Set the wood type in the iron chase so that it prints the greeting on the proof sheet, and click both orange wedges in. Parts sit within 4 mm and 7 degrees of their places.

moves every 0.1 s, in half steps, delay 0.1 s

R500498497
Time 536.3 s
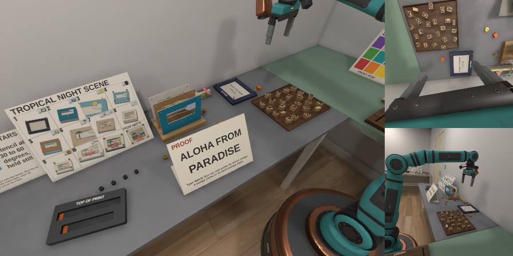C547 R579583447500600500419500442110

B500504500
B500515500
B500531500
R496496495 B500546500
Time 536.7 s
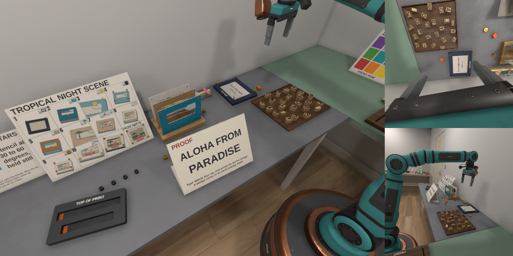C547 R577584445500600500419500442110

B500557500
B500563500
B500563500
B499558500
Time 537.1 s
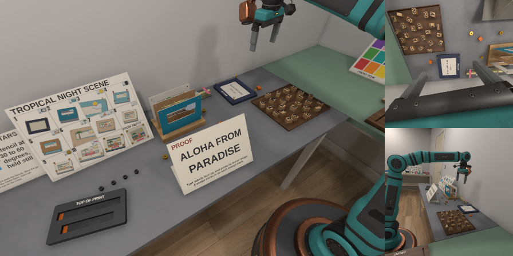C547 R558583431500600500419500442110

B499549500
B500537500
B500521500
hold
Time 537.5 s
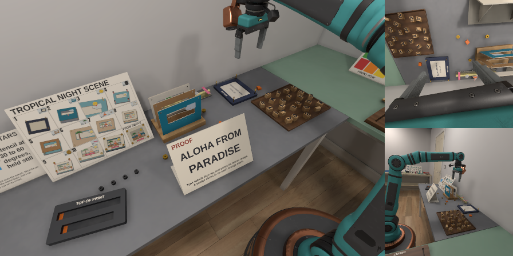C547 R543583420500600500419500442110

hold
hold
hold
hold
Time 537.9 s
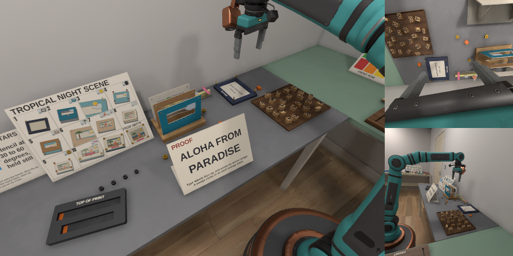C547 R543583420500600500419500442110

R501498488
R503498475
R507496441
R512496408
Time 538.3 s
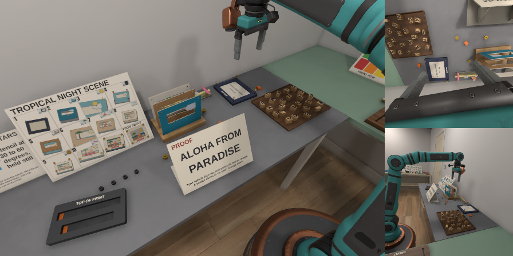C547 R543583418500600500419500442110

R516496371
R518496351
R520498342
R519502346
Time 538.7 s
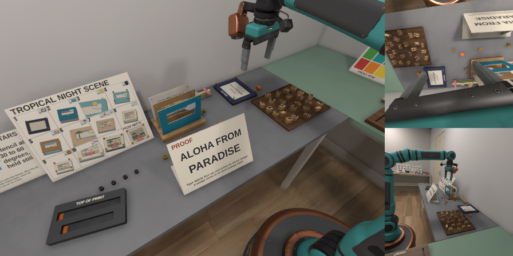C547 R546583396500600500419500442110

R516512371
R512520401
R508526441
R504522471
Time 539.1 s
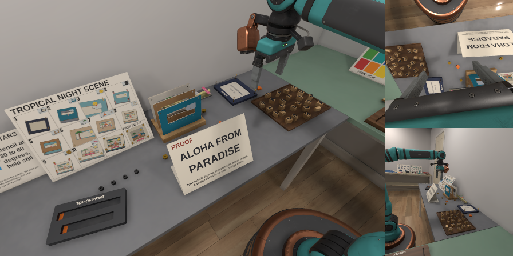C547 R548586374500600500419500442110

R501514491
hold
hold
hold
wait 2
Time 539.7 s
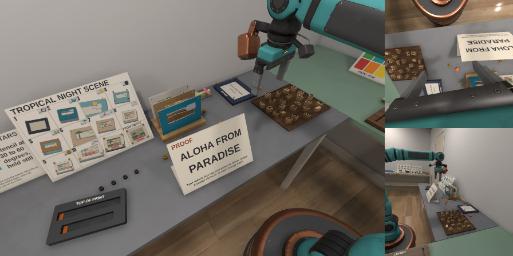C547 R548588372500600500419500442110

R504496498
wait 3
R507504505
R515514513500500500485
R538532537500502500500
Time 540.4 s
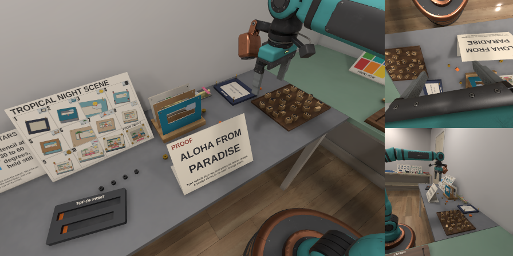C547 R549588372500600500419500442110

R559552559500504500480
R581576582
R594598595500506500484
R602616602501506498500
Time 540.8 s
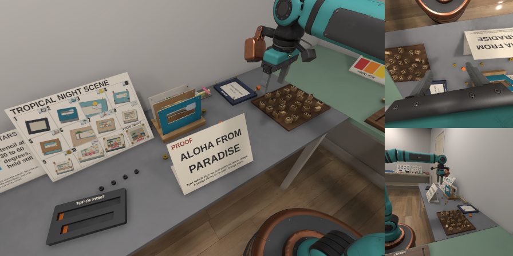C547 R557597382500600500418500443079

R603628604501506498485
R604636604503506499500
R604638605503506499485
R603634603
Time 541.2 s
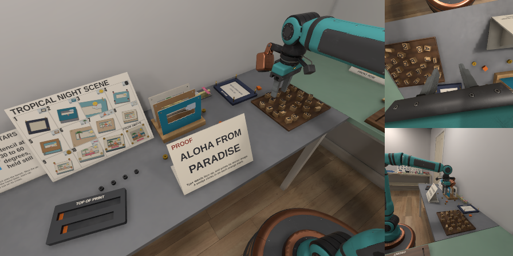C547 R575619400500600499416499446048

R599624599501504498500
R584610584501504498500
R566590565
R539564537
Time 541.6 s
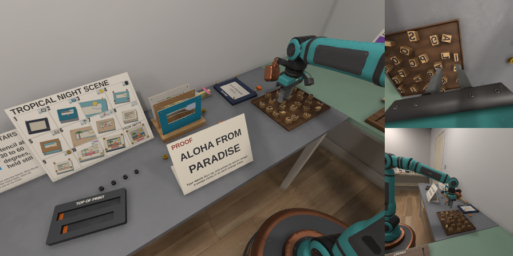C547 R593641418499600499414499449033

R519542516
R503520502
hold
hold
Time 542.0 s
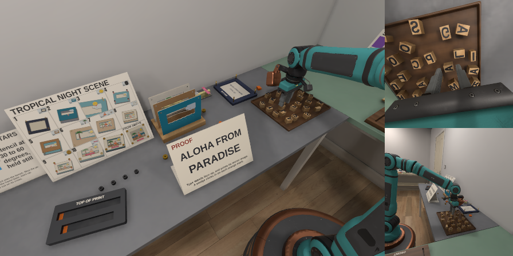C547 R598651423500600500414500449033

hold
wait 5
R501482503
R507468511500498500500
R524464530500492500500
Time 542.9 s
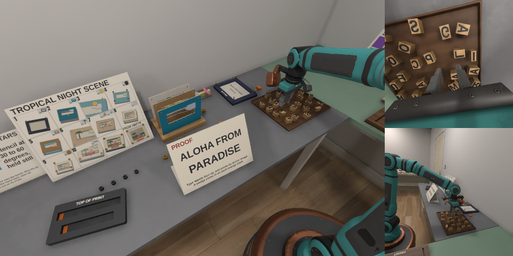C547 R598651423500600500414500449033

R542474548500486500500
R556488566500480500500
R560496574500478500500
R556510567500480500500
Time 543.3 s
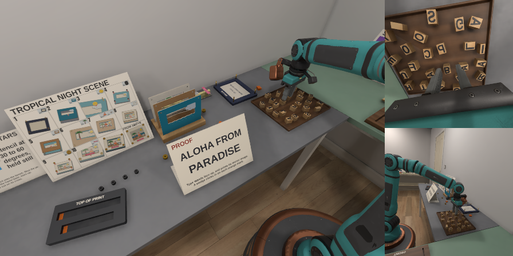C547 R604646431500600500418500443033

R543520552501484498500
R526524531
R511522512
R503512503
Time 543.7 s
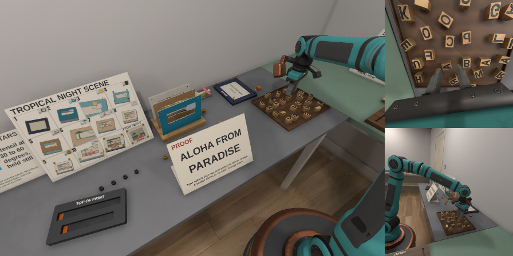C547 R612649441500600500424500435033

R500504497502500501500
hold
hold
hold
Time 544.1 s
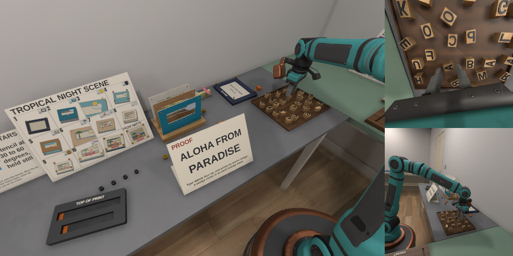C547 R612651442500600500424500435033

R500510497
R501522498500502500500
R501530498
R501524498
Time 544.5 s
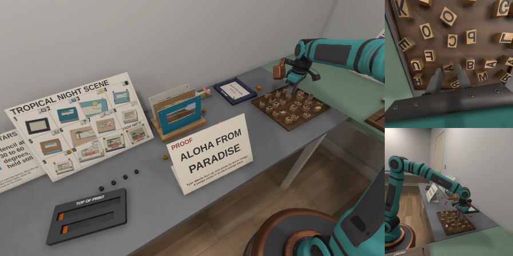C547 R612653442500600500424500435033

R500512497
hold
hold
R500498497500500500467
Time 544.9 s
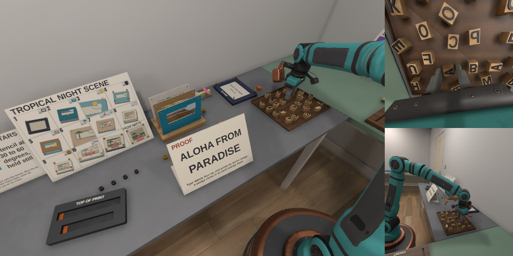C547 R613657442500600500424500435033

hold
hold
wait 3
R494484495
R486472491500498500500
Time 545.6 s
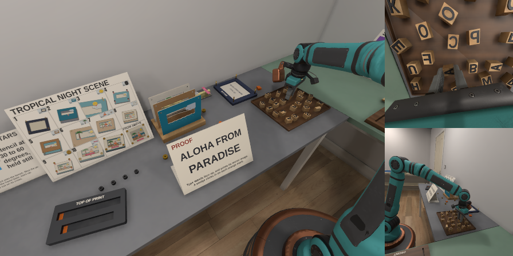C547 R613657442500600500424500435024

R473458482502496501500
R460452473
R440452462502494504500
R422454450500494503500
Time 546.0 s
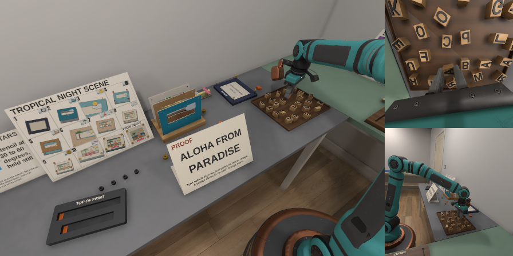C547 R609651440499600500425500434024

R404458439502492504500
R390462431502492504500
R380466426500492506500
R373470421500492506500
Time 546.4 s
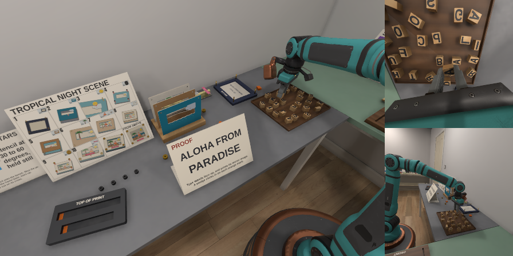C547 R593644430498600501428499431024

R367472418499492507500
R361474415501492507500
R360476415500492508500
R357478414500492508500
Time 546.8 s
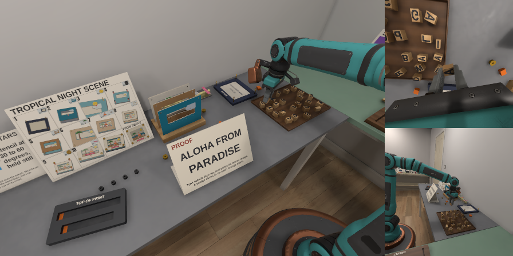C547 R570639416495600501431497428024

R356480416498492507500
R355482417498492507500
R357484419498492507500
R358486420496492508500
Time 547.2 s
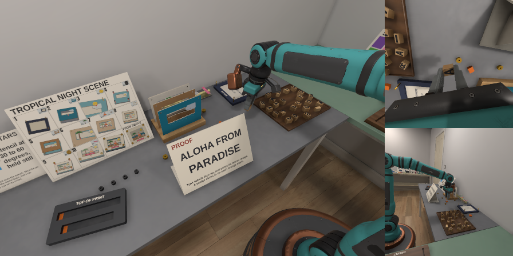C547 R545636402491600501435495424024

R357488422496490508500
R357490421496490508500
R356492422495490506500
R359492421495488506500
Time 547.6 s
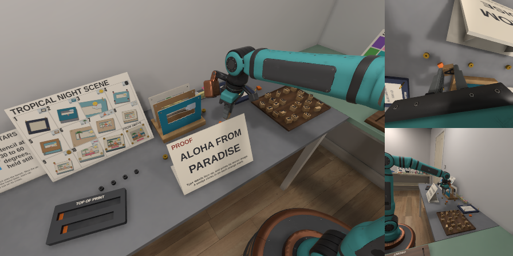C547 R520634388488599499440492421024

R359494422495486506500
R360496422494486506500
R362498421493484504500
R363502421492482502500
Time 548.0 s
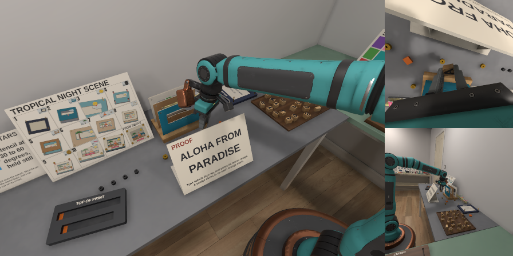C547 R495633374485599495446488417024

R366504417492478502500
R369508415494476501500
R375514412494472501500
R377520410496470500500
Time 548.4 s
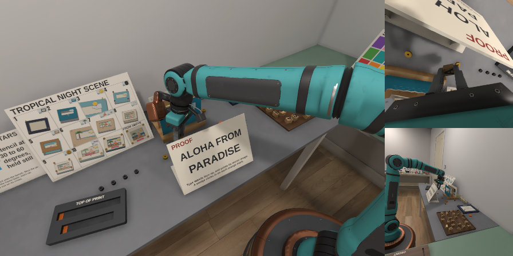C547 R471634360486598490457484411024

R383528406495466498500
R386532404495462498500
R392536402495460497500
R398538405497458497500
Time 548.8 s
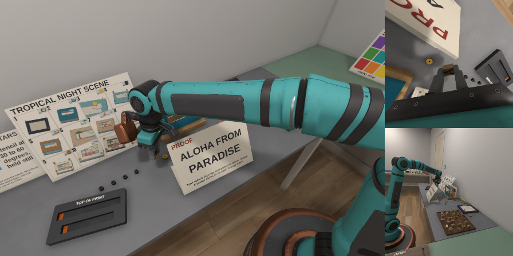C547 R450638343490598485475483405024

R405538407499458496500
R412538411500458496500
R420536416500460496500
R429532425500462496500
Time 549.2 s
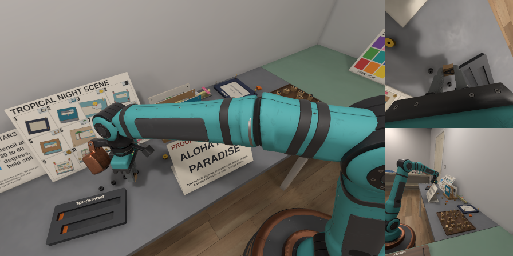C547 R432645327497598483500483401024

R440528436500466496500
R454522448500472498500
R473512467
R491504484500492500500
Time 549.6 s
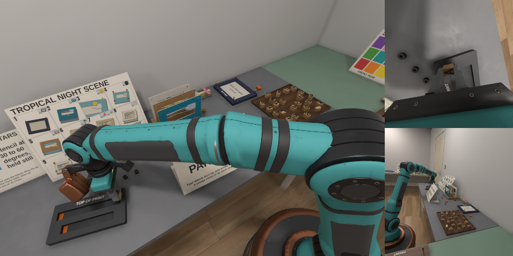C547 R420651315504599483521483404024

R500496498
hold
hold
hold
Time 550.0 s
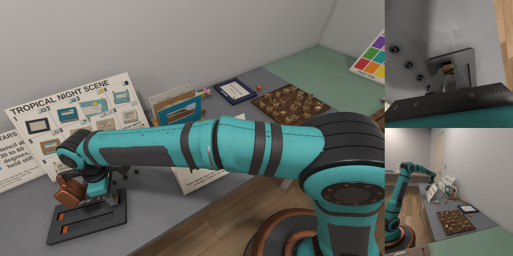C547 R419652313505599484524483405024

hold
R504496501
R506496501
hold
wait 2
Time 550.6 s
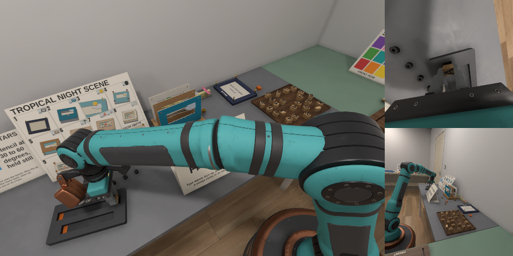C547 R419652313505599484524483405024

R502496500
R501496502
R501500502
R503504503
R503506505
R502504507
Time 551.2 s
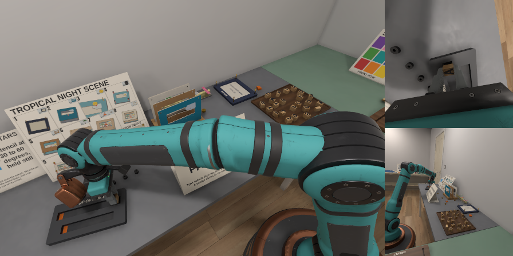C547 R419652313505599483524483405024

R505504505508500502500
R506506501517502504500
R508512500527502507500
R511514499527500507500
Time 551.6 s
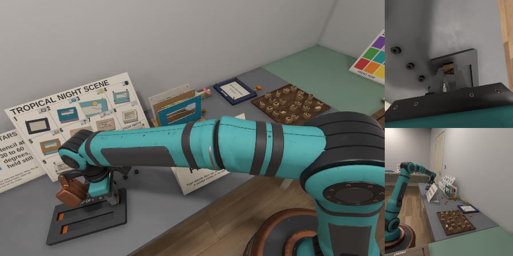C547 R419653314503599487524487404024

R509508498519500507500
hold
R504498499502500500500
hold
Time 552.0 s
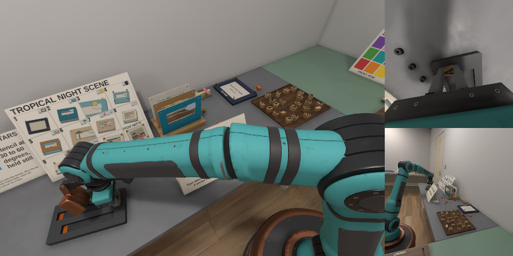C547 R420655314499600500524500403024

hold
R504496501500500500510
R504496501500500500509
hold
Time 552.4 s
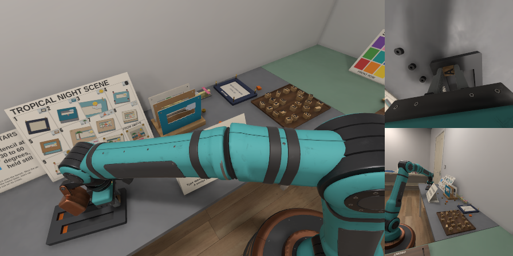C547 R420655314500600500525500403034

hold
R502492499
R509462504500502500500
R519430515500506500500
R544406538500514500500
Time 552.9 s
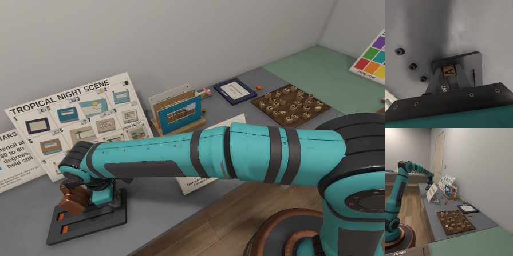C547 R421654314500600500524500403033

R569406564500522500500
R593418588500530500500
R610430601500534500500
R617446606502538500500
